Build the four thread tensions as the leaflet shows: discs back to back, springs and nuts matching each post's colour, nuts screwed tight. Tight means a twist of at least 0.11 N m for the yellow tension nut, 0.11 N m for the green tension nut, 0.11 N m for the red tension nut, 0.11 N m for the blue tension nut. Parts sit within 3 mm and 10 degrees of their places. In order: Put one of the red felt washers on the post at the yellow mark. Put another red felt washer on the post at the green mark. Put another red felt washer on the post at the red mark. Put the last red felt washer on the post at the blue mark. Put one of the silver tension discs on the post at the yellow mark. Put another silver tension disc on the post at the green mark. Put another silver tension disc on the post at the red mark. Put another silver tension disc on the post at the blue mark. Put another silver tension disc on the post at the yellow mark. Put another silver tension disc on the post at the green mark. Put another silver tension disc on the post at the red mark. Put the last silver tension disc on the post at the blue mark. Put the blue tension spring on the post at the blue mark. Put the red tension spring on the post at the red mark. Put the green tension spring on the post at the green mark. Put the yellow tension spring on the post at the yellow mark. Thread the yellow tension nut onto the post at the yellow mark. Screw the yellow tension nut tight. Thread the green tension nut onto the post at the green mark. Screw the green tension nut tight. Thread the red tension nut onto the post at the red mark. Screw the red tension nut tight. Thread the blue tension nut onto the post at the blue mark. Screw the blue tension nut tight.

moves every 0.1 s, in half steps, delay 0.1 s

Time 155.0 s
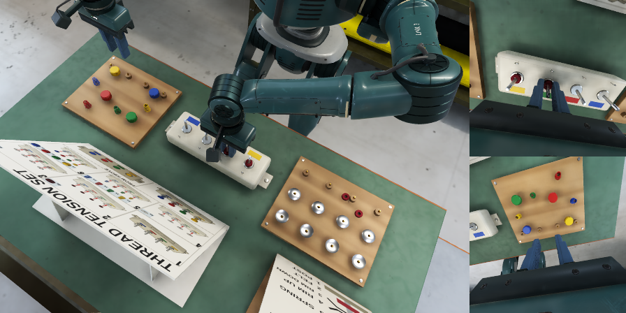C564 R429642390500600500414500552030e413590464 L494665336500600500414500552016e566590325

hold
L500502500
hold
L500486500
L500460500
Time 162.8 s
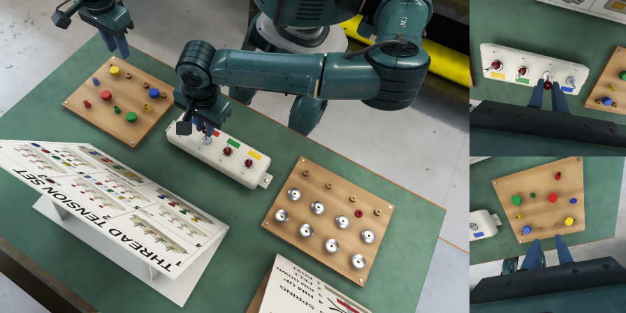C564 R429642390500600500414500552030e413590464 L481654344500600500414500552016e555588330

L500504500
L500508500
L500512500
L501512502
hold
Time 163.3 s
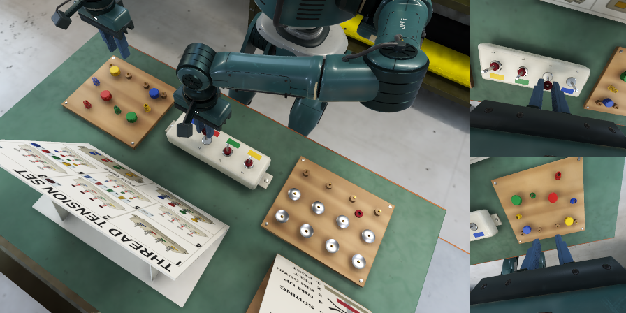C564 R429642390500600500414500552030e413590464 L481656344500600500414500552016e555589330

L500504500
hold
hold
L500518500
L500536500
L500544500
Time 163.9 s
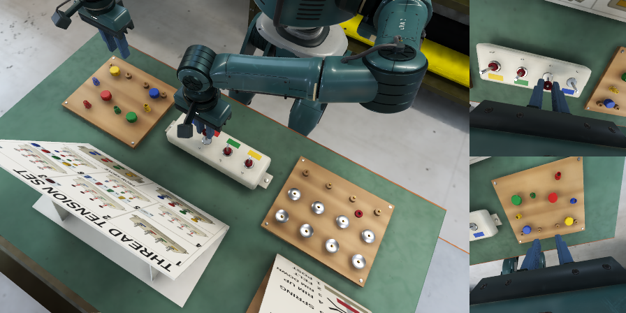C564 R429642390500600500414500552030e413590464 L481657344500600500414500552016e554590329

L500536500
L501522502
hold
L500502500
hold
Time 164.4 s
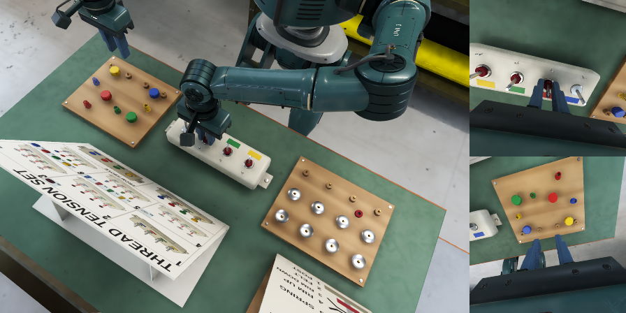C564 R429642390500600500414500552030e413590464 L481665344500600499414500552016e554594329

L500502500502500499513
hold
L502502499500500500500
hold
L500494500
L497474500
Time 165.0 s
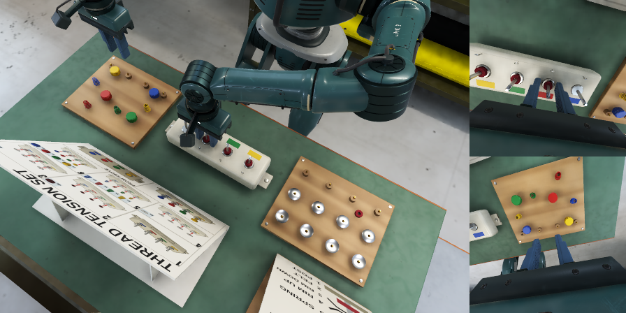C564 R429642390500600500414500551030e413590464 L482665344500600500414500552029e554594329

L500452497
L511430492
L528426487
L555448474
L581480462e584482479
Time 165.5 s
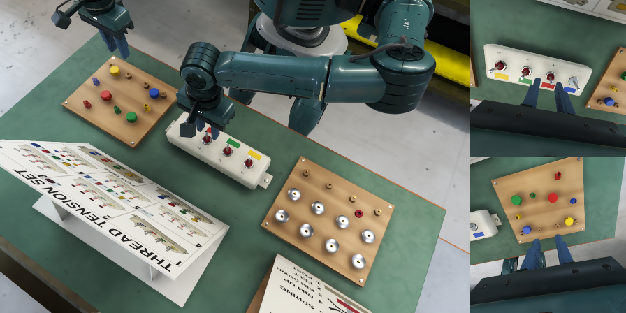C564 R429642390500600500414500552030e413590464 L484652342500600500414500552029e558588329

L594498455
L596500455
L596502455
L596500455
L595500454e597506502
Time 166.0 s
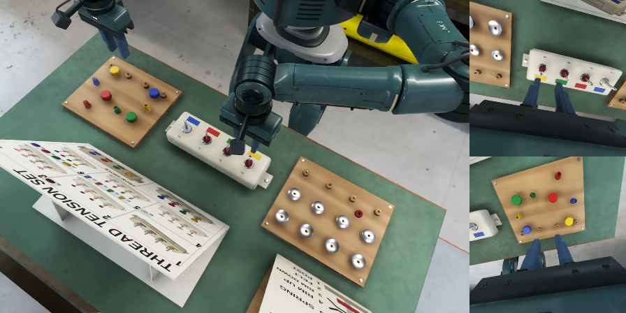C564 R429642390500600500414500552030e413590464 L507650331500600500414500552029e582587324

L595500454e594506509
L596500455e592514513
L596500455e592516519
L595502454
L595502454
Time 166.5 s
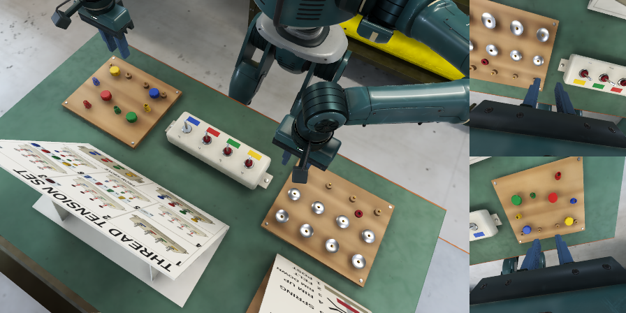C564 R429642390500600500414500552030e413590464 L533650319499600500414500552029e608590326

L595502454
L596506455
L594516455
L589528458
L578546464e544522529
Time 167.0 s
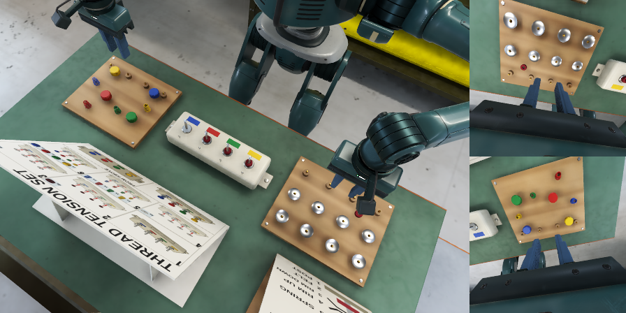C564 R429642390500600500414500552030e413590464 L558651307499600500414500552029e628597334

L563560470
L540558480
L518548491
L506528498
hold
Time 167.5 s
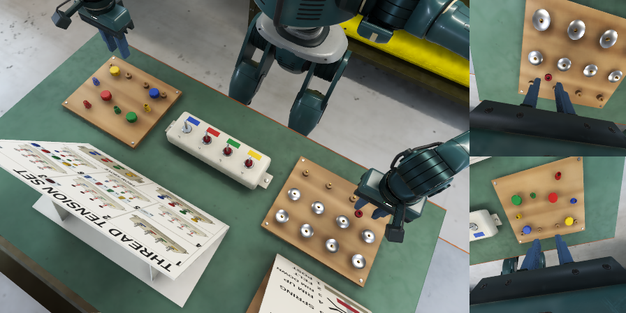C564 R429642390500600500414500552030e413590464 L572665300500600500414500552029e636603339

hold
hold
L496516501
L494532502
L496538501
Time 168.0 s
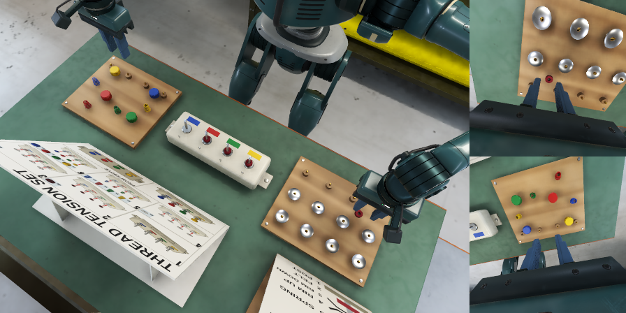C564 R429642390500600500414500552030e413590464 L571668300500600500414500552029e635603339

L498532501
L498518501
L500506500
hold
L500500500500500500480
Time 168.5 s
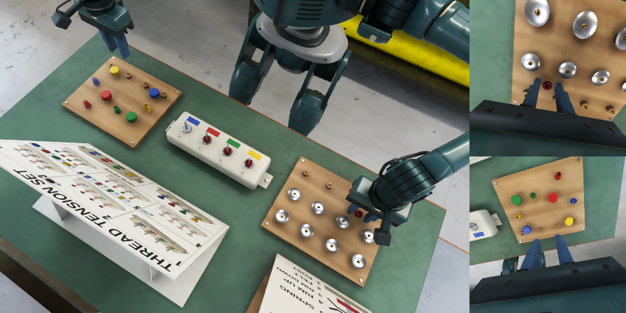C564 R429642390500600500414500552030e413590464 L571673300500600500414500552029e634604338

hold
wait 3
L500500500500500500493
hold
hold
L500474500
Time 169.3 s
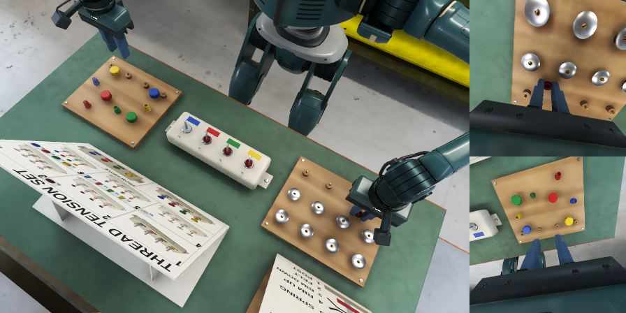C564 R429642390500600500414500552030e413590464 L571673300500600500414500552015e634604338

L496446501
L480424510
L462418519
L436428531e466466478
L417452540e450460470
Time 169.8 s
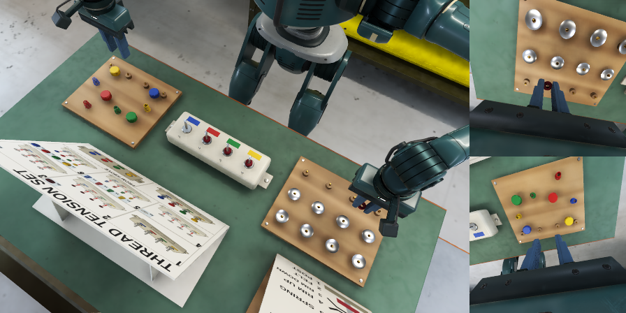C564 R429642390500600500414500552030e413590464 L567659302500600500414500552015e634601338

L406476545
L400492547
L400498550
L400500550
L400500550e410478473
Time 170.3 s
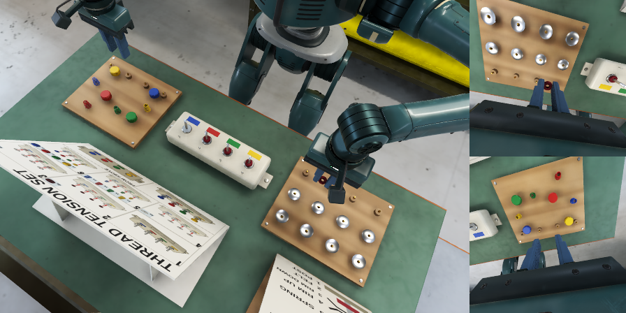C564 R429642390500600500414500552030e413590464 L540652316501600500414501552015e612592327

L399500548e406478478
L399500548e402482483
L400500550e400486490
L400500550
L402500549
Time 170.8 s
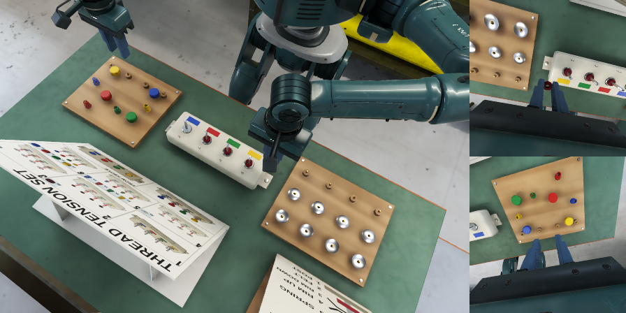C564 R429643390500600500414500552030e413590464 L514652329501600500414501552015e585588323

L399500548
L399500548
L402500549e396498525
L402500549e401498532
L403500548e403504538
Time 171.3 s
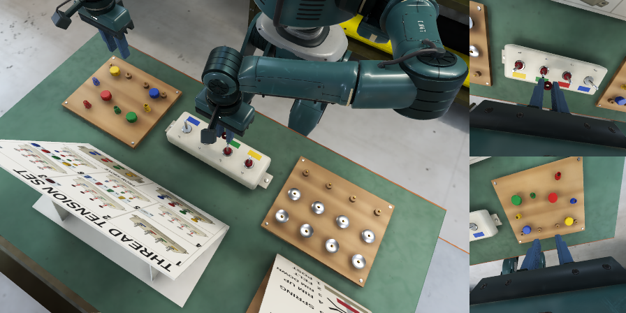C564 R429642390500600500414500552030e413590464 L488652342501600500414501552015e558587329

L408502544e408510541
L426506535
L449508526
L476506511
L492504503
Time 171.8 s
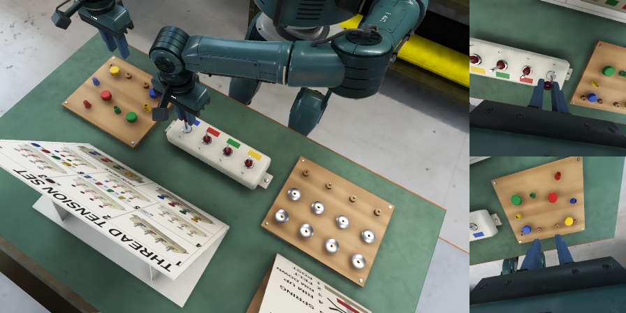C564 R429642390500600500414500552030e413590464 L469654352500600500414500552015e542590337

hold
hold
L502504499
L502508499
L500512500
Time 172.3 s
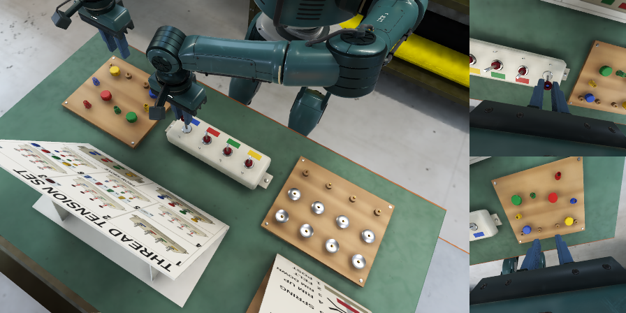C564 R429642390500600500414500552030e413590464 L469654352500600500414500552015e542591336

L500512500
hold
hold
hold
L500518500
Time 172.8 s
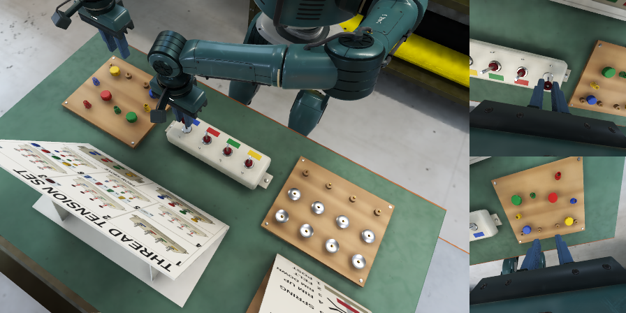C564 R429642390500600500414500552030e413590464 L469656351500600500414500552015e542591336

L500536500
L500544500
L500538500
L500522500
hold
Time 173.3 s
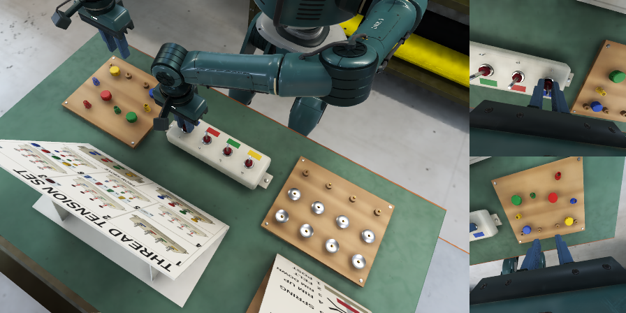C564 R429642390500600500414500552030e413590464 L469665351500600500414500552015e541596336

L500502500
hold
L500502500500500500514
hold
hold
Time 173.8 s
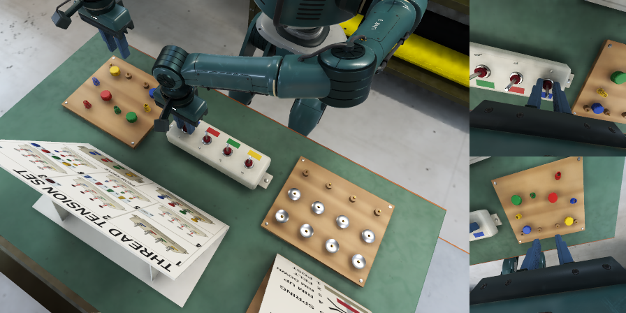C564 R429643390500600500414500552030e413590464 L468665352500600500415500552029e541596336

hold
L500494500500500500514
L500472500
L503448498
L524438485
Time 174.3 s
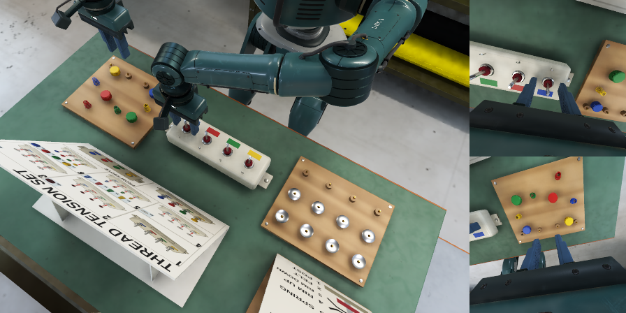C564 R429642390500600500414500552030e413590464 L469660351500600500414500552043e542593336

L548442471
L574462455
L589486446e591482462
L596500441e598490464
L598502441e602496469
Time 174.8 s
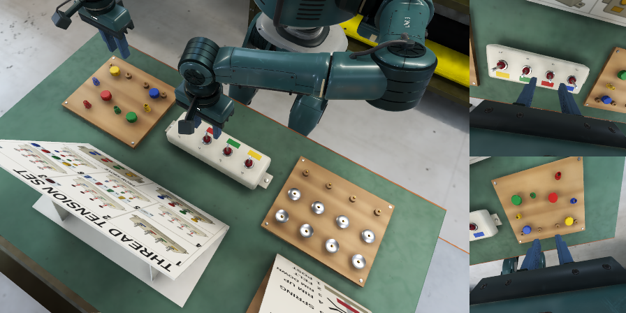C564 R429643390500600500414500551030e413590464 L488652340500600500414500552043e562587327

L598502441e602500476
L597500442e598502484
L597500440e600506490
L597502440e599510496
L597506442e597510502
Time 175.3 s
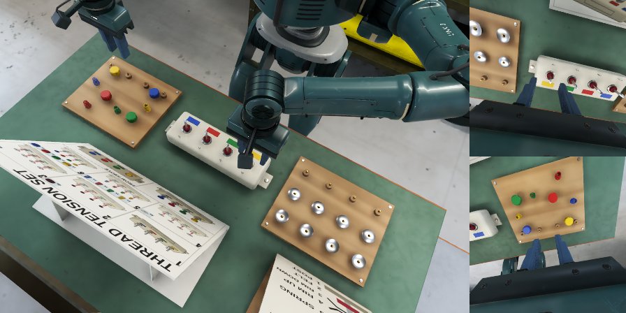C564 R429643390500600500414500552030e413590464 L511652325500600500414500552043e583588323

L594514445
L586534448
L570556457
L545560474
L522554489
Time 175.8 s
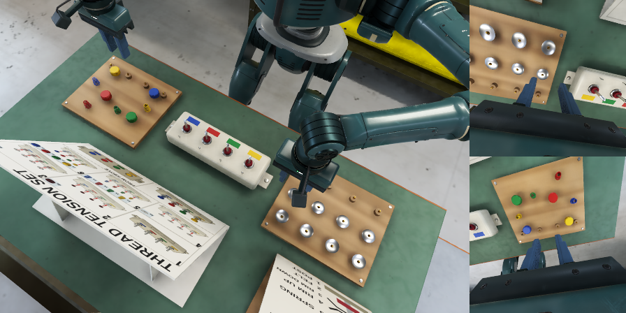C564 R429642390500600500414500552030e413590464 L533660312500600500414500552043e605594325

L506530498
hold
hold
L498514501
L498528501
L500532500
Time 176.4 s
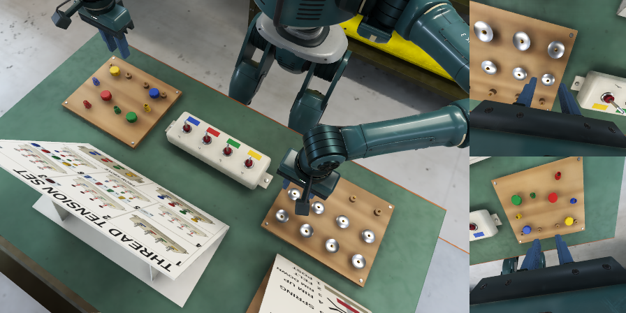C564 R429642390500600500414500552030e413590464 L534668312500600500414500552043e607598324

L500526500
L500516500
hold
hold
L500500500500500500478
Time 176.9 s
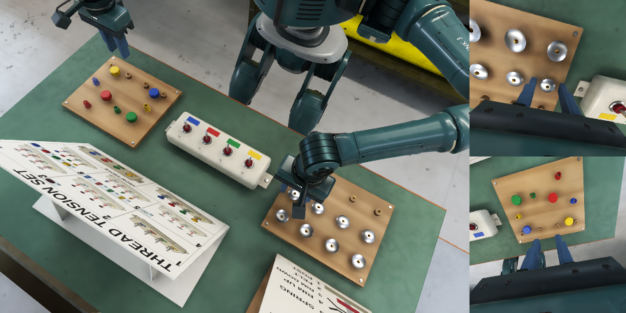C564 R429642390500600500414500552030e413590464 L534672311500600500414500552043e606600324

hold
hold
hold
hold
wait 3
L498474501e502482503
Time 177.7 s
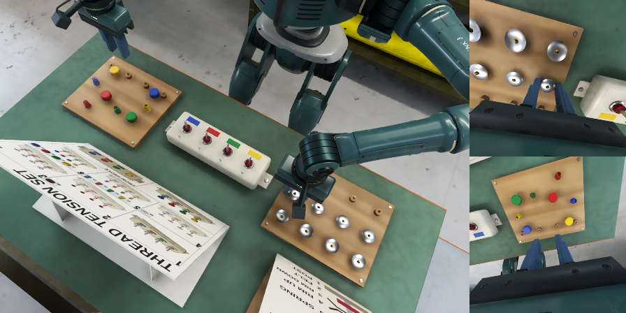C564 R429642390500600500414500552030e413590464 L534672311500600500414500552029e606600324

L494446502
L478424511
L461420524
L439436538
L420458547
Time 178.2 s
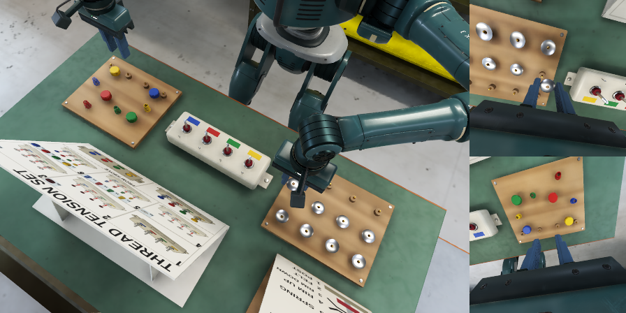C564 R429642390500600500414500552030e413590464 L528656315500600499414500552029e601592324

L412482553e418476494
L416496551
L436510541
L458518527
L480516513
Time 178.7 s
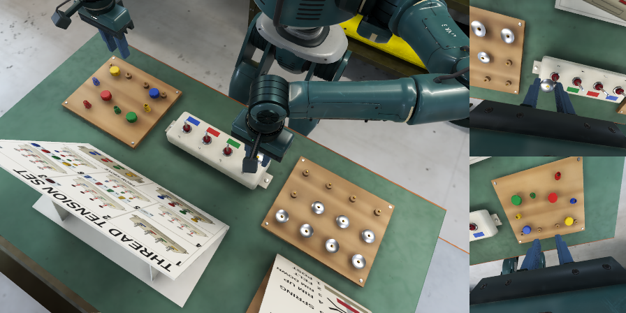C564 R429643390500600500414500552030e413590464 L509654327501600500414501552029e582589323

hold
hold
hold
L499502498
L499506498
L500510500
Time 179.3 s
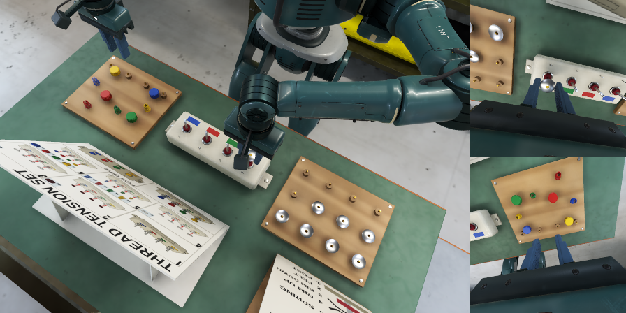C564 R429642390500600500414500551030e413590464 L507656328500600500414500552029e581590323

L500512500
hold
hold
hold
L500516500
